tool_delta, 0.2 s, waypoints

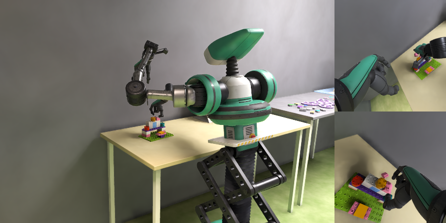R -60 562 2060, 0 100 1, -65 -1 76, 31, tips 15 15 107, 16 78 108, 6 44 68, -10 41 60, -22 40 55. L -125 295 1872, 0 100 -1, 53 -1 -85, 41, tips 16 -8 124, 15 -85 123, 6 -44 74, -10 -40 66, -21 -39 59. Base. Camera 1428, 0 25 97, 100 -2 0

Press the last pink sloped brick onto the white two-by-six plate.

R473481487500500500501t500499500i500501500m500500506r500501503l500500502 L524465541501500507496t500496500i500504499m500500498r500500499l500500499 B500500500
